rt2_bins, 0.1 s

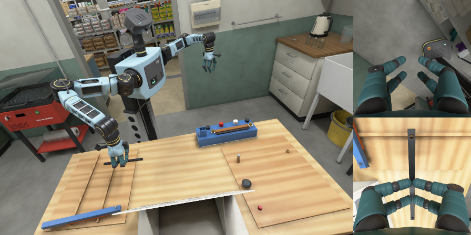R 188 -525 140, -1 -1 -100, -45 89 0, 0, tips 19 -8 109, 19 8 109, -19 8 109, -19 -8 109. L 363 339 233, 0 0 -100, -26 -97 0, 24, tips 18 20 131, 19 -20 131, -19 -19 131, -19 20 131. Base. Camera 721 -883 770, -40 70 -60, 90 40 -14

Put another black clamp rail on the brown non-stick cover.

0 141 142 128 128 128 129 255 128 128 128 128 128 128 128 128 128 128 128 128 128 128 128 128 128 128 202 128 128 128 128 128 128 128 128 128 128 128 128 128 128 128
